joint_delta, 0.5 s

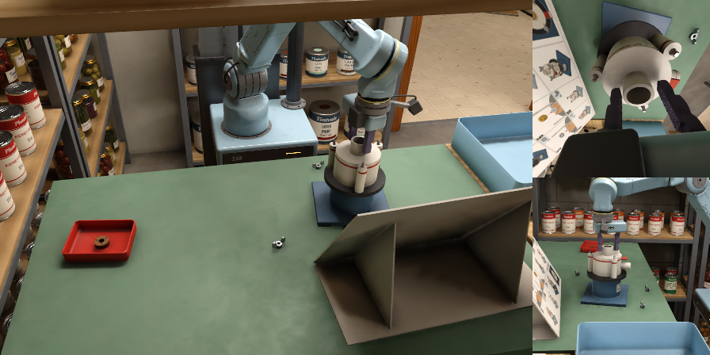R joints -16 34 3 68 -30 93 68, 618 176 176, 1 -1 -100, -97 -23 0, 46. Torso joints 422. Base. Camera 1390 -173 721, -78 14 -61, 17 98 1

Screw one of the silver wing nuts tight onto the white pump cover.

R552526497440482546388485 B500500500
